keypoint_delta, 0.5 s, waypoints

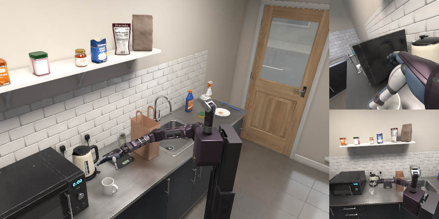R -330 1111 1353, -19 49 -85, -98 -17 12, 81, tips 13 -24 95, 18 102 96, 3 103 98, -11 103 94, -24 98 78. Camera 1316, 2 45 89, 100 -4 0

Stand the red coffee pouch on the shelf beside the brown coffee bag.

R500477500t500500500i500501501m500499500r500500500l499501499
